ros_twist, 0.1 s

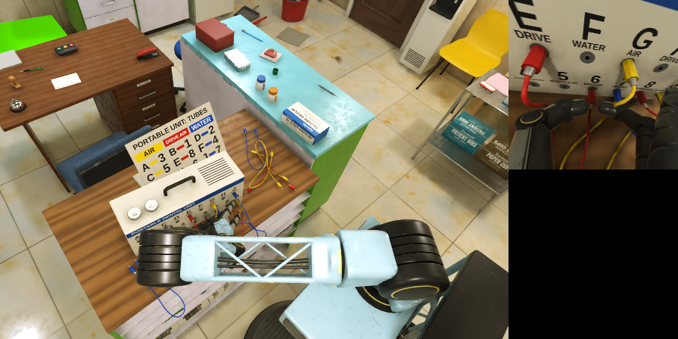R 647 48 47, 73 -28 -62, -24 -96 16, 14, tips 0 -20 158, 30 122 160, 0 17 160, -30 127 154. Base. Camera 147 449 1303, 36 -47 -80, -70 -71 9

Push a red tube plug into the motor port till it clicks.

twist: {linear: {x: -0.023, y: 0.001, z: -0.032}, angular: {x: -0.01, y: -0.03, z: 0.07}}
gripper: {position: 0.013}
thumb: {thumb_x: 0.000, thumb_y: 0.000, thumb_z: 0.000}
index: {index_x: 0.000, index_y: 0.000, index_z: 0.000}
middle: {middle_x: 0.000, middle_y: 0.000, middle_z: 0.000}
ring: {ring_x: 0.000, ring_y: 0.000, ring_z: 0.000}
cmd_vel: {linear: {x: 0.000, y: 0.000}, angular: {z: 0.00}}
